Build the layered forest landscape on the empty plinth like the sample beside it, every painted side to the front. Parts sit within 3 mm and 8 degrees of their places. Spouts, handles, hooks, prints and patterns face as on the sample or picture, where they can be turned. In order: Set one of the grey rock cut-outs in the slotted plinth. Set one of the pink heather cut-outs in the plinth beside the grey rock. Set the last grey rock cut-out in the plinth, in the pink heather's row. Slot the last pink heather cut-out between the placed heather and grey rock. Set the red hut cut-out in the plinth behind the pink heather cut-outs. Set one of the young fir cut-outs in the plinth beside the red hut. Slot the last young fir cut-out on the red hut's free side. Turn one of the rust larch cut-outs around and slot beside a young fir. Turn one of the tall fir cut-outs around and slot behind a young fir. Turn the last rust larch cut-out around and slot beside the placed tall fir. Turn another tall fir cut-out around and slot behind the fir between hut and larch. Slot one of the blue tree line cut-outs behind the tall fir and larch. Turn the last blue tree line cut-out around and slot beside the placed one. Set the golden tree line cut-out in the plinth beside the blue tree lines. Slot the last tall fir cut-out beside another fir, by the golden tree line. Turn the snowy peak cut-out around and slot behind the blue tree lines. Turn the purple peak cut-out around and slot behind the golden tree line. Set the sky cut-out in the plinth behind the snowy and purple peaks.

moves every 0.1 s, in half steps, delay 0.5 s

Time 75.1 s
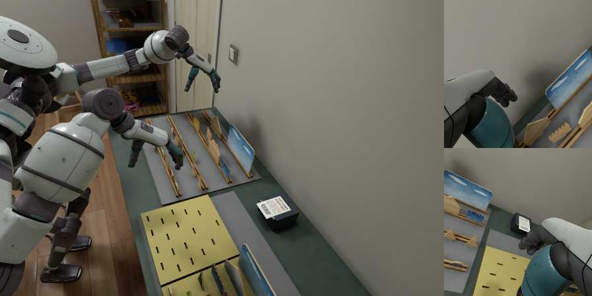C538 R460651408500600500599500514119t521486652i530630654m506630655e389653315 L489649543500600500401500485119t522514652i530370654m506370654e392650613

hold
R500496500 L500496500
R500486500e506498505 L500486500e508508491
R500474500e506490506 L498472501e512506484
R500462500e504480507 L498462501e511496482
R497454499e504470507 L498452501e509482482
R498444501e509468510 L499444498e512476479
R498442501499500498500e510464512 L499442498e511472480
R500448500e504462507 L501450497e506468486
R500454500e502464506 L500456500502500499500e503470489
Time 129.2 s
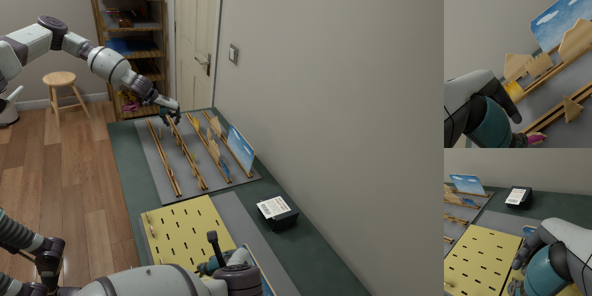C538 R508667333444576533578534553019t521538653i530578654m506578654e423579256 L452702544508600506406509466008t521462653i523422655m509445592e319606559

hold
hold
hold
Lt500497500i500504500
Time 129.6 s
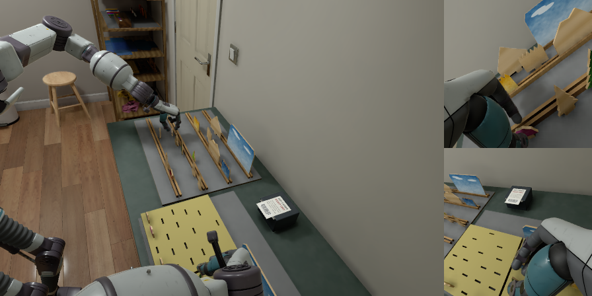C538 R508667333444576533577534553019t521538653i530578654m506578654e423579256 L452710543508600506406509466008t521462653i523422655m509445592e323606559

Lt500496500i500505500
Li501506500
Lt500496500i501506500
Li501506500
Lt500497500i501506500
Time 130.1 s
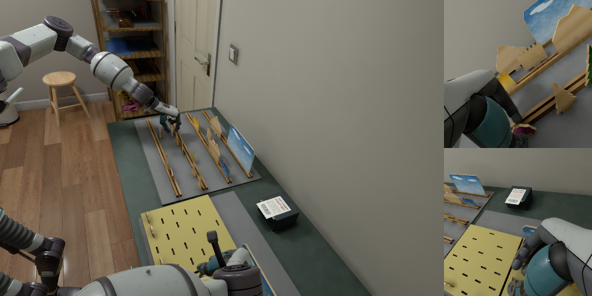C538 R508667333444576533578534553019t521538653i530578654m506578654e423579256 L452712543508600506406509466008t521462653i523422655m509445592e324606559

Lt500496501i500505500
Lt500496500
Lt500499499i500503499
Lt500496498i501507498m500501498
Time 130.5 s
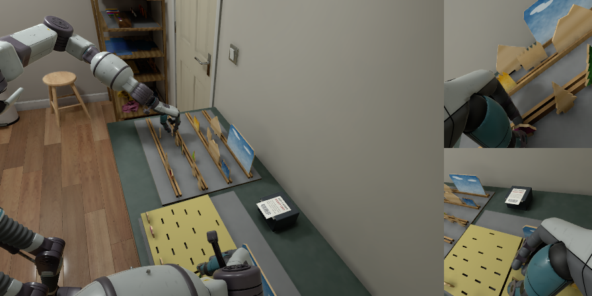C538 R508667333444576533578534553019t521538653i530578654m506578654e423579256 L452712543508600506406509466000t521457653i524429655m509445592e324606559

Lt501493497i502510496m500501496
Lt501491497
L500496500t501490497i501509497m500500496
L500490500m500500496
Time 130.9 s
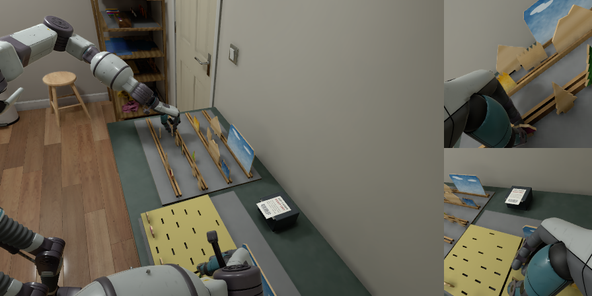C538 R508667333444576533578534553019t521538653i530578654m506578654e423579256 L452711543508600506406509466000t521455654i525433656m509445592e324606559

L501470497t501491498m500500496
L502446493i502510497m500500496
L506422479
L510408459m500500496
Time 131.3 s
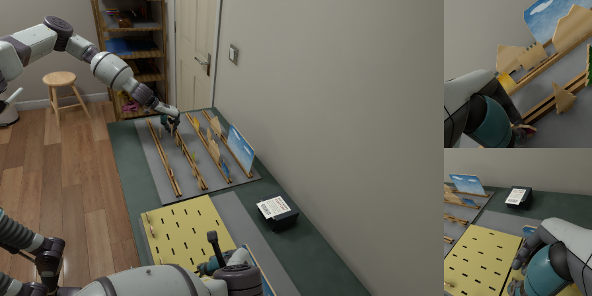C538 R508667333444576533578534553019t521538653i530578654m506578654e423579256 L452712543508600506406509466000t521455653i525435655m509446589e324606559

L517406428500498500500
L523416399500496500500
L527438378501494502500i501509497m500499498
L528464370501494502500
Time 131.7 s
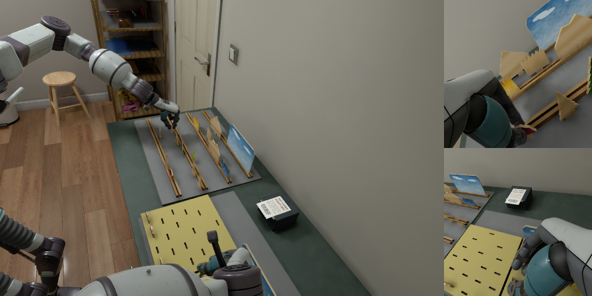C538 R508667333444576533577534553019t521538653i530578654m506578654e423579256 L452704542508600506406509466000t521455653i525435655m509446583e321606559

L529486363500494500500e607480494
L524498363500494500500e621478485
L522498363500492500500e629476478
L520502362
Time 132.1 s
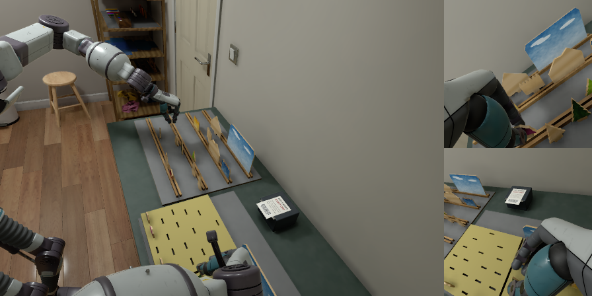C538 R508667333444576533578534553019t521538653i530578654m506578654e423579256 L455686526508599506407510464000t521455653i526435655m509446580e322604559

L519502360501494502500
L517500359501494502500e643492449
L515500359500494500500e645490436
L512500358500494500500e641492429
